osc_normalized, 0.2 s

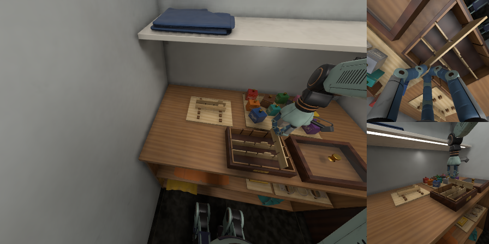R 426 -140 125, 1 -4 -100, -30 95 -4, 0, tips 0 -10 146, 3 6 145, -7 3 145. Base. Camera 64 222 565, 62 10 -78, 16 -99 0

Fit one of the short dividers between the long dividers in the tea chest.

[-0.001, 0.000, -0.031, 0.000, 0.000, 0.000, 0.69, 0.000, 0.000, 0.000, 0.000, 0.000, 0.000, 0.000, 0.000, 0.000, 0.000, 0.000, 0.000]
